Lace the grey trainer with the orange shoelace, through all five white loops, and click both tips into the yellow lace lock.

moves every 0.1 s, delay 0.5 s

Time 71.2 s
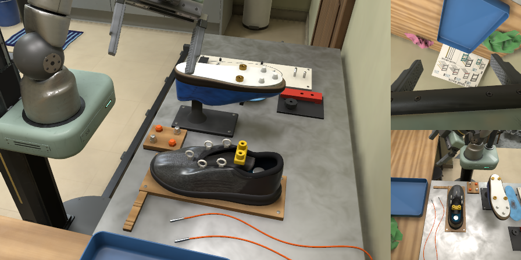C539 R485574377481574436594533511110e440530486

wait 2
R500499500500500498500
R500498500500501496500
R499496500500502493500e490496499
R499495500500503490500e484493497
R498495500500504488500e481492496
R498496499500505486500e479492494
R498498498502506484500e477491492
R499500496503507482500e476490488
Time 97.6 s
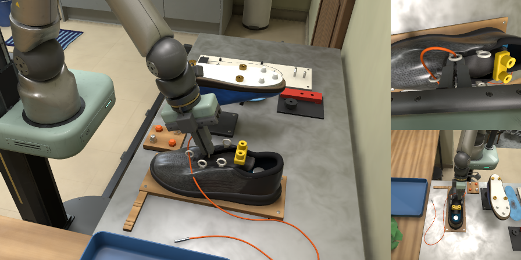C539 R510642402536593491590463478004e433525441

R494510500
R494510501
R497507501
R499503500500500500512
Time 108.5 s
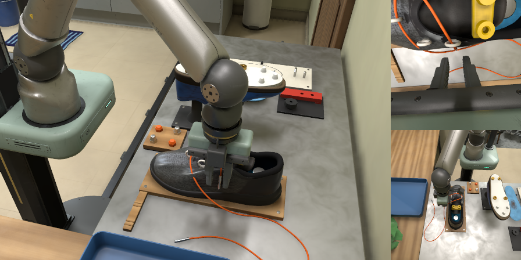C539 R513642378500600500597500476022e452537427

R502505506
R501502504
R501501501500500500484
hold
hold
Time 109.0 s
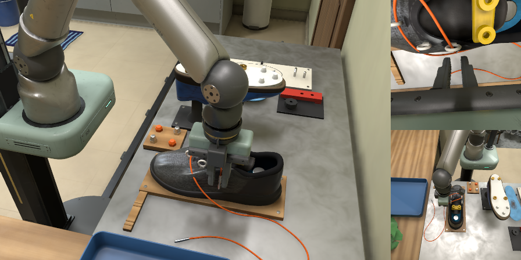C539 R514643380500600500597500476016e453537427

R499495497
R498489493
R497481488500502499500
R496474486499505498500e492494504
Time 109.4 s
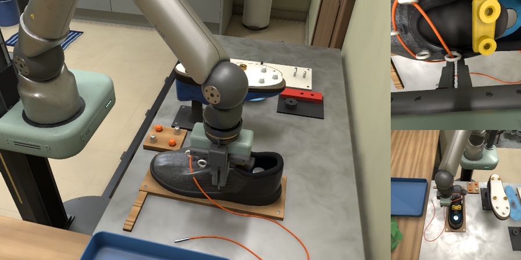C539 R514645381501600500597499476004e453537428

R495465484498511496500e487489508
R496458483497517493500e481486510
R494453481497520491500e478486511
R494451480497522490500
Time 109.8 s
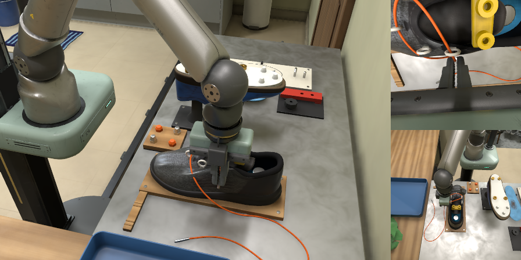C539 R514642380501600500597499476004e452537428

R494449479496523490500
R494449479496522490500
R494451480497521491500
R493454481497521491500
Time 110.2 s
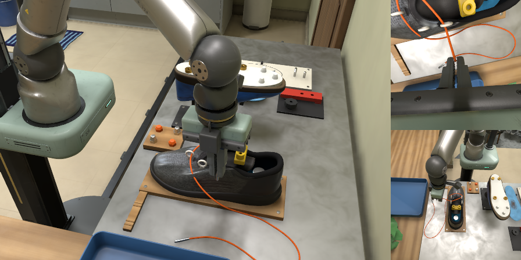C539 R512628373508600496592492461004e446532431

R494461484497518492500
R496468487497514494500
R498479491498509496500
R499489496500506497500
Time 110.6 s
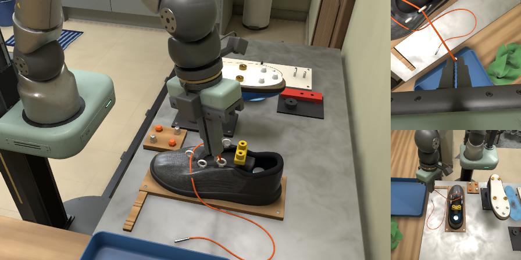C539 R510608365518598488574478437004e437527436

R502501503502507497500
R506511510505508497500
R510519518508512495500
R514525523510516493500
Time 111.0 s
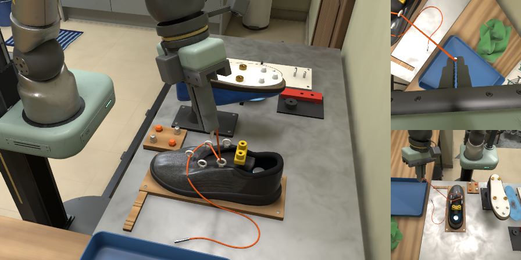C539 R507588357526594476547466419004e432525438

R516530527512519492500
R517532529513520491500
R517532529513520491500
R516530528513520491500
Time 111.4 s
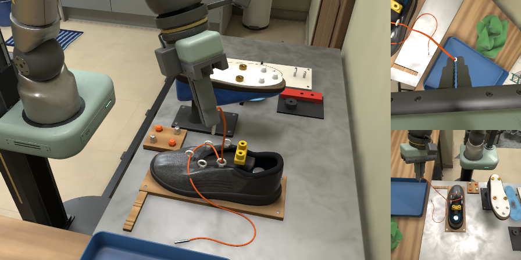C539 R508587358528593476536467413004e431525439

R514527525512518492500
R511524522510515493500
R509522519506509496500
R506520516
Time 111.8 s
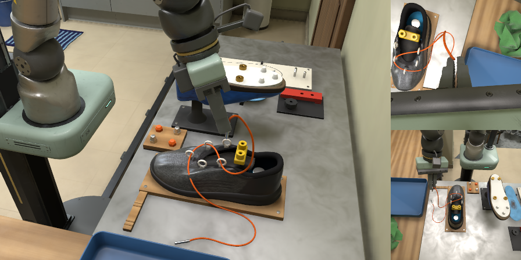C539 R514600369533593483507480402004e432525441

R505519515
R504519515
R503516513
R502512509
